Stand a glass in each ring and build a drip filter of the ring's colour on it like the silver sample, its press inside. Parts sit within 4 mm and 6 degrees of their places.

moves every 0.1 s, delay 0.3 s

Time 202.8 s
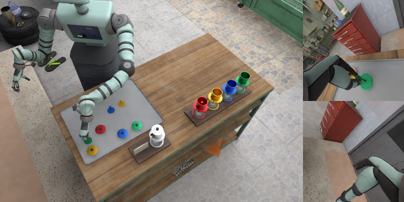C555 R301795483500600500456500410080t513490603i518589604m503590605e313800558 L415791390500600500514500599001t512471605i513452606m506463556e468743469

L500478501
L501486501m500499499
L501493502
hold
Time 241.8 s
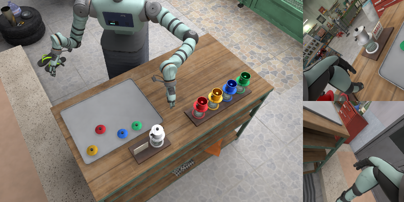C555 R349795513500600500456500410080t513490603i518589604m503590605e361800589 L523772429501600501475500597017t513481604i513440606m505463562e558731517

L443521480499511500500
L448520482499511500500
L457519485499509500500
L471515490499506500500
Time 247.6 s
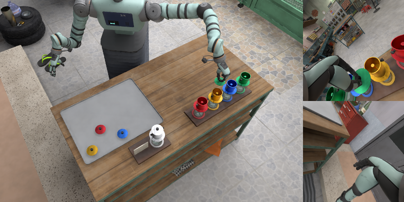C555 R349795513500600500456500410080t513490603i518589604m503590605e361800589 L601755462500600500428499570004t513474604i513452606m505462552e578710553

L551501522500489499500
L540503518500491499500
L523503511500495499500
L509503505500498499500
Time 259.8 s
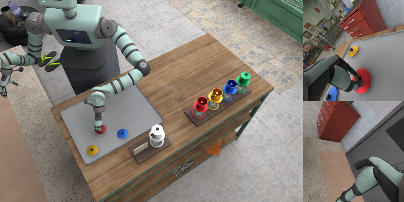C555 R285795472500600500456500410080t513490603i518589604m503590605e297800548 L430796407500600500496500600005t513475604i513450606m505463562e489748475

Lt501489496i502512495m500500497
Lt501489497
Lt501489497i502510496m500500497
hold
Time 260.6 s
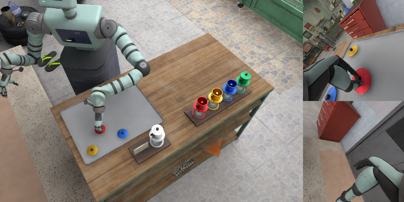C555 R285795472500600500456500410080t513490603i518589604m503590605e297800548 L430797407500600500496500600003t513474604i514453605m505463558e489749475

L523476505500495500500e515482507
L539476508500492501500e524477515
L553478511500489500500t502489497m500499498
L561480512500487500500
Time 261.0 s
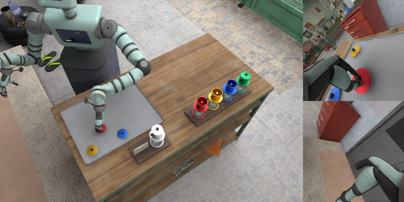C555 R285795472500600500456500410080t513490603i518589604m503590605e297800548 L432793407500600500495500600003t513474604i514453605m505463556e491746476

L563480512500486500500
L564481512501486500500
L563481512501486500500
L563481512500486499500
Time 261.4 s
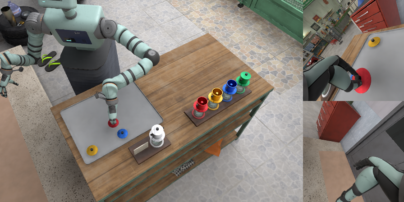C555 R285795472500600500456500410080t513490603i518589604m503590605e297801548 L453784411500600499480501598004t513474604i514453605m505462553e503735486

L563481513500487499500
L563481513500487500500
L563481512500486500500
L563481512501486499500
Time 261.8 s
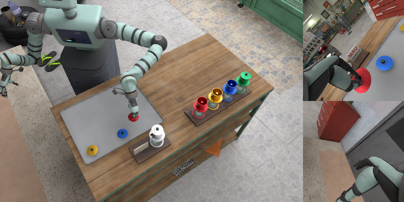C555 R286795472500600500456500410080t513490603i518589604m503590605e297801548 L482776416500600500459500591004t513474604i514453605m505462553e513723501

L563480512501486499500
L563480512500486499500
L563481513500487499500
L563481513500487499500
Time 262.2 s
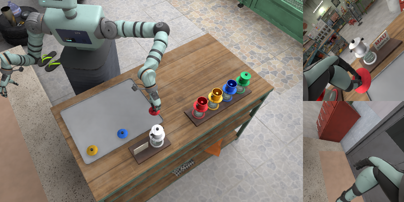C555 R286795473500600500456500410080t513490603i518589604m503590605e297801548 L510768421499600500442500581004t513474604i514453605m505462553e515711512

L563481513500486499500
L563484513500486499500
L561488512500487499500
L553495510500488499500
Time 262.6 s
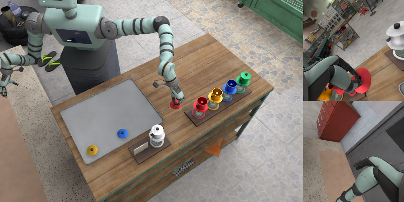C555 R286795472500600500456500410080t513490603i518589604m503590605e297801547 L538760426499600500426500568004t513474604i514453605m505462553e515707516

L542500508500490499500
L524502506500494499500
L509503503
L502501502
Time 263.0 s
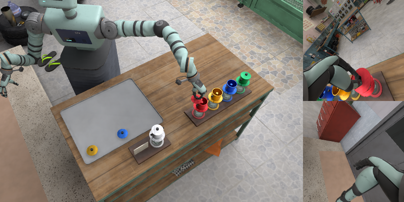C555 R286795472500600500456500410080t513490603i518589604m503590605e297801547 L565756431499600500414499552004t513474604i514453605m505462553e515712512

hold
hold
hold
hold
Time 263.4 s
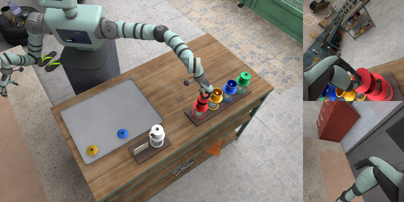C555 R286795472500600500456500410080t513490603i518589604m503590605e297801547 L572757432499600500412499547004t513474604i514453605m505462553e515715509

hold
L497498501
hold
hold
hold
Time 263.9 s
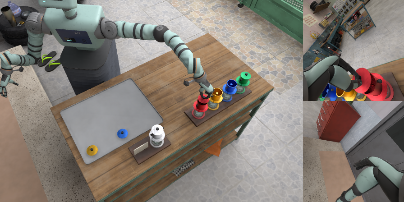C555 R286795472500600500456500410080t513490603i518589604m503590605e297801547 L572757432500600500412500547004t513474604i514453605m505462553e515715509

L499499502
L499501502t503489497i501510497
L499504502501500500500
L498507502
L498507502
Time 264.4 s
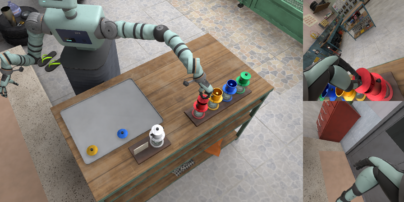C555 R286795472500600500456500410080t513490603i518589604m503590605e297801547 L571758432500600500412500547004t513474604i514453605m505462553e515715509

L499506502
L499503502
L499501501t499490497i501511496
hold
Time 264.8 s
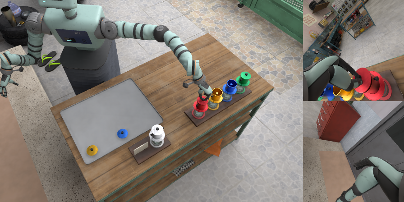C555 R286795472500600500456500410080t513490603i518589604m503590605e297801547 L571761433500600501412499547003t515473604i514452606m505462553e515716509

hold
Lt500493498i501509497
L499498502t500498499i500503499
Lt500501500i500499500
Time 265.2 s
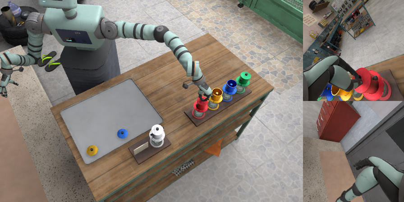C555 R286795472500600500456500410080t513490603i518589604m503590605e297801547 L571762432500600501412499547003t515473604i513452606m505462553e515716509

L499497502499500500500i500498500
Lt500501500i500498500
L499497501t501502500i500498500
L499494501t500506500i499493500m500500501
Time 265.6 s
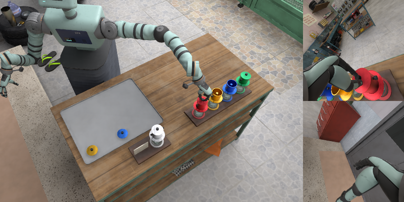C555 R286795472500600500456500410080t513490603i518589604m503590605e297801547 L571763433500600501412499547006t514475604i513451606m505462553e515716509

L497490501t499508500i499490499m500499503
L490484498500501499500t499505500i500492499m500501506
L479480494500504499500t499501500m500503505
L462484487500508500500i500499500m500501505
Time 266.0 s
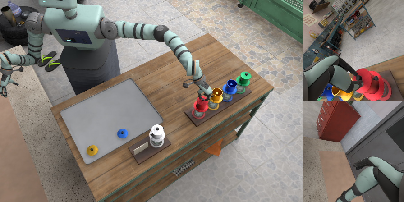C555 R286795472500600500456500410080t513490603i518589604m503590605e297801547 L571761432499600500412500547012t515478604i513446606m505462554e515716510

L448490482500510501500m500500504
L439495478500512501500t499500500
L436497477500513500500
L435498476500513501500e497504489
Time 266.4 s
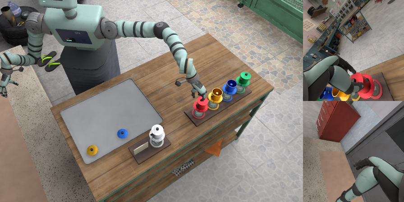C555 R286795473500600500456500410080t513490603i518589604m503590605e297801547 L559755428500600500416500554017t514481604i513440605m505464560e515712512

L434498476500513501500e496508483
L434497476499514501500
L435498476500514501500
L435500477500513501500
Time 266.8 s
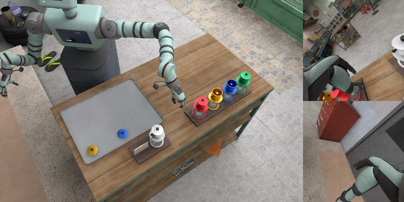C555 R286795472500600500456500410080t513490603i518589604m503590605e297801547 L531755417501600500428500569017t513481604i513440605m505463562e514712510

L435504477500513501500
L438510477500513500500
L439516478499512500500
L440521479499512501500
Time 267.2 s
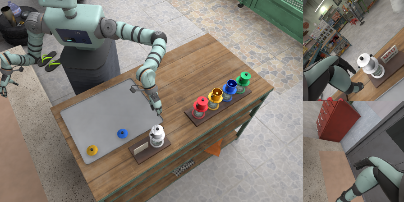C555 R286795472500600500456500410080t513490603i518589604m503590605e297800548 L503755406500600500443500582017t513481604i513440605m505463562e511718499

L441524479500512501500
L441525479500512500500
L441525479499512500500
L441525479499512500500
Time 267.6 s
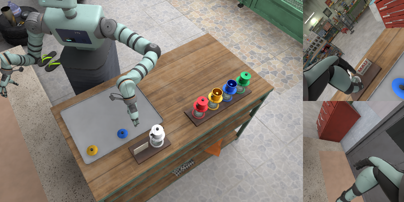C555 R286795472500600500456500410080t513490603i518589604m503590605e297800548 L476764396500600500460500591017t513481604i513440605m505463562e503727485

L441525479499512500500
L441525479499512501500
L443525479499512501500
L451524482499510500500
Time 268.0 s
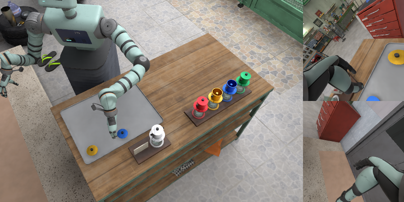C555 R285795472500600500456500410080t513490603i518589604m503590605e297800548 L450775386501600501477499597017t513481604i513440605m505463562e488737472

L462522487499508500500
L477515493
L491508497498502500500
hold
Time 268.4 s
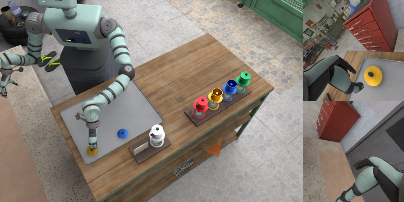C555 R285795472500600500456500410080t513490603i518589604m503590605e297800548 L426787377500600501493499600017t513481604i513440605m505463562e469744463

hold
hold
hold
hold
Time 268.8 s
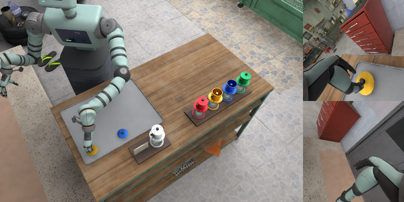C555 R285795473500600500456500410080t513490603i518589604m503590605e297800548 L422790375501600500496500600017t513481604i513440605m505463562e462746462

hold
L502499501
hold
L502498502
L501498502
hold
Lt500498500i500502500
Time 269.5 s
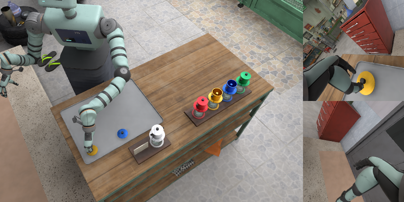C555 R285795472500600500456500410080t513490603i518589604m503590605e297800548 L422791375500600500496500600017t513481604i513440605m505463562e462746462

L500500501t500496500i500504500
L500502501t500496500i500505500
L500507502t500496500i500505500
L500512502t500496500i500505500
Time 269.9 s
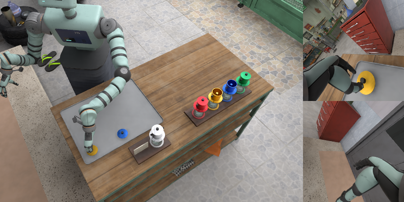C555 R285795472500600500456500410080t513490603i518589604m503590605e297800548 L423791375500600500496500600015t513480604i513441605m505463562e463746462

L501511501i500505500
L501507501t500497500i501505500e497500499
Lt500496500i501505500
Li501505500
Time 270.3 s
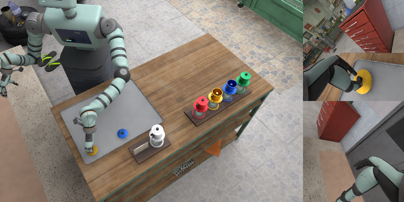C555 R285795472500600500456500410080t513490603i518589604m503590605e297800548 L423795375500600500496500600008t513475604i513447605m505463562e462748462

Lt500498499i500503499
Lt500494498i501507497m500500498
Lt501490497i502510496m500500497
hold
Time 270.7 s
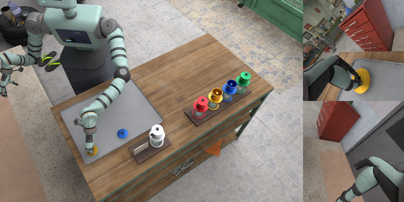C555 R285795472500600500456500410080t513490603i518589604m503590605e297800548 L423797375500600500496500600004t513473605i514450606m505463562e462748462

Lt501489497m500500497
Li501510497
Lm500500497
L500495502
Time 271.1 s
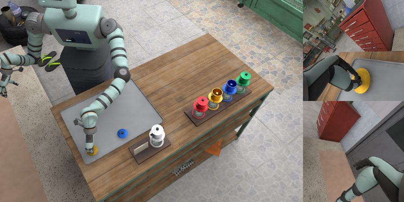C555 R285795472500600500456500410080t513490603i518589604m503590605e297800548 L423797375500600500496500600003t513473604i515452605m505463559e462748462

L500490502
L501481501m500500498
L500474501
L500477502
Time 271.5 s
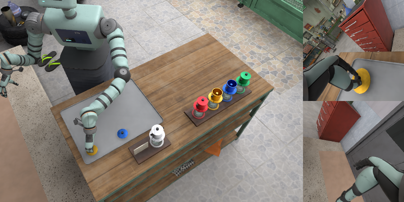C555 R285795472500600500456500410080t513490603i518589604m503590605e297800548 L423796376500600500496500600003t513473604i514451606m505463556e462747462

L500484502501500500500t502489497m500499498
L500492501
hold
hold
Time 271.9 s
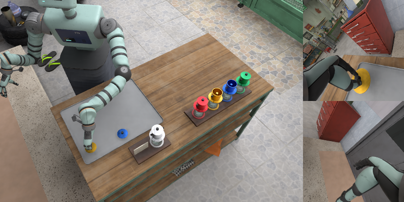C555 R285795473500600500456500410080t513490603i518589604m503590605e297800548 L423787376500600500496500600003t513473604i514451606m505463555e463744462

hold
B498502500
B492509500
L502497502 B484520500
L505496504499500501500 B475530500
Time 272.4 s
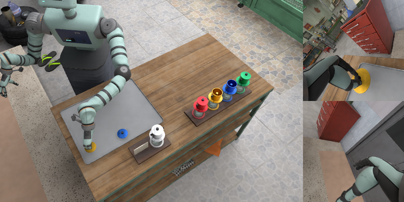C555 R285795472500600500456500410080t513490603i518589604m503590605e297800548 L422786375500600500496500600003t513472604i514451606m505462553e463743461

B468538501
B465544501
B463545501
Lt503490497 B464543501
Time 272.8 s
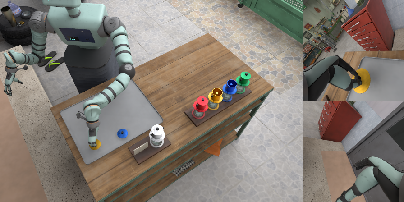C555 R293796478501600500456501410080t513490603i518589604m503590605e306800554 L431786381501600500496500600003t513472604i514451606m505462553e473743467

L498499500 B468540500
B473533500
B481523501
B490512501
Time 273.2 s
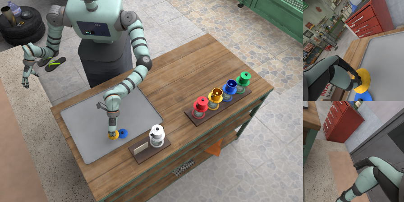C555 R316795491500600500456500410080t513490603i518589604m503590605e327800567 L453786395500600500496500600003t513472604i514451606m505462553e494743481

hold
hold
hold
hold
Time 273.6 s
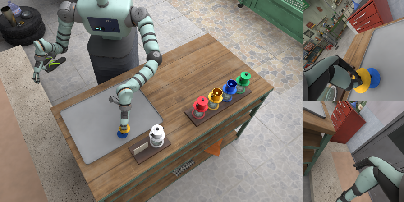C555 R328794499500600500456500410080t513490603i518589604m503590605e338800574 L466786403499600500496500600003t515473604i514451606m505462553e505743488

hold
L503495503
L506492503500499500500
L519486508500496500500
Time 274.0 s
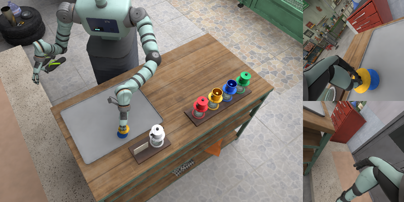C555 R327795498500600500456500410080t513490603i518589604m503590605e338800574 L464786402500600500496500600003t515473604i514451606m505462553e505743488

L534480513500493501500
L549478518500491501500
L558478522500489500500
L562479523501488500500
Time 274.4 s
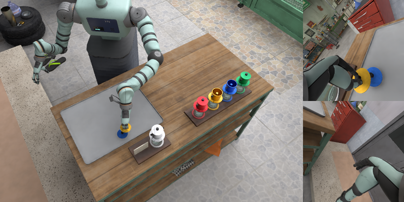C555 R327795498500600500456500410080t513490603i518589604m503590605e338800574 L469783403500600500493500600003t515473604i514451606m505462553e509742489

L563478523501488500500
L562478523501488500500
L562478522501488500500
L563478522501488500500e528479528
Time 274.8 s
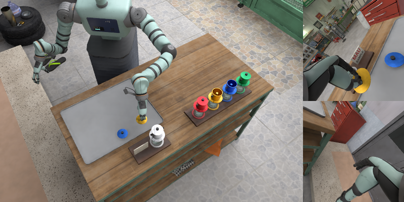C555 R327795499500600500456500410080t513490603i518589604m503590605e338800574 L492774412499600499477501597003t515473604i514451606m505462553e528738498

L563478523501488500500
L562478523501488499500
L561478523501488499500
L561479523500488500500t500490497i501510496
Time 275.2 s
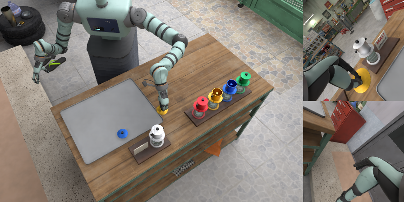C555 R327795498500600500456500410080t513490603i518589604m503590605e338800574 L520765421499600499460500592003t515473604i514451606m505462553e543730511

L561480522500488500500
L562485523501488499500
L563491523500488499500
L563496523500487500500
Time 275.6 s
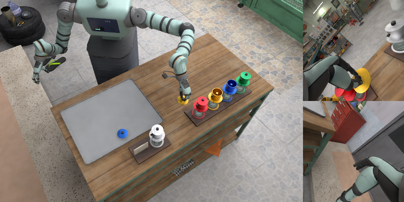C555 R327795498500600500456500410080t513490603i518589604m503590605e338800574 L547756431499600499445500583003t515473604i514451606m505462553e552721524

L561501523500488500500
L552506520500490499500
L541509516500491499500
L525508510
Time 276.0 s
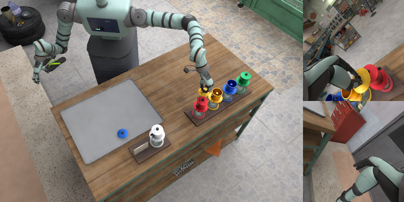C555 R327795499500600500456500410080t513490603i518589604m503590605e338800574 L575753441499600500430499571003t514473604i514451605m505462553e555715532

L510505505500498499500
hold
L499499502
hold
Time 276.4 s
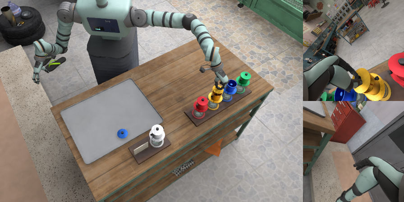C555 R327795498500600500456500410080t513490603i518589604m503590605e338800574 L594756447499600499422499562003t514473604i514451605m505462553e556716534

hold
hold
hold
L498498501
L497497501
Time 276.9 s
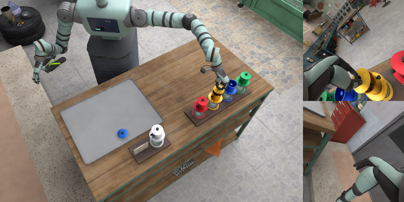C555 R327795498500600500456500410080t513490603i518589604m503590605e338800574 L595757448499600500421500562003t514473604i514451605m505462553e556716535

hold
hold
hold
L499500501
L499502501
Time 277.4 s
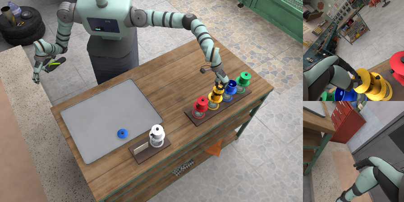C555 R327795498500600500456500410080t513490603i518589604m503590605e338800574 L594757447500600500421500562003t514473604i514451605m505462553e556716535

L498505501500500499500
L498506501
L499506501
L499505502
L499503502
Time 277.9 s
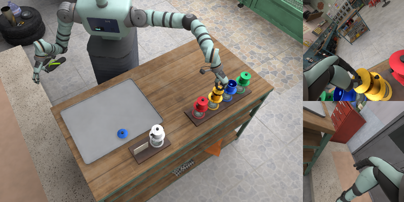C555 R327795498500600500456500410080t513490603i518589604m503590605e338800574 L594759447500600500421500562003t514473604i514451605m505462553e556716535

L499500501
L499499501
hold
hold
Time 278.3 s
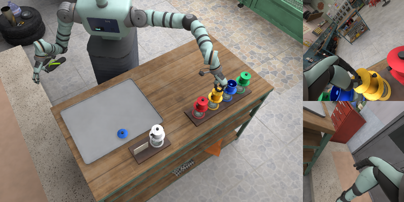C555 R327795498500600500456500410080t513490603i518589604m503590605e338800574 L594762447500600500421500562003t514473604i514451605m505462553e556717535

Lt500492498i501508498
Lt500497499i500503499
Lt500501500i500499500
L499498501501500500500t500501500
Lt500502500i500498500
L499497501t500502500i500498500
L499494502t500506500i500493500m500500501
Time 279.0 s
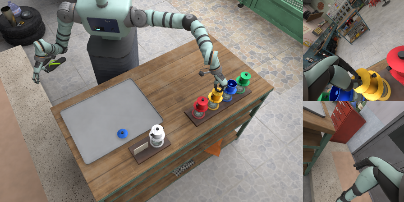C555 R327795498500600500456500410080t513490603i518589604m503590605e338800574 L594762447500600500421500562005t514474605i514450606m505462553e556717535

L498490501t499506500i499492500m500499503
L491484498499501500500m500501505
L480481495499504500500m500500505
L464484489500508500500m500500505
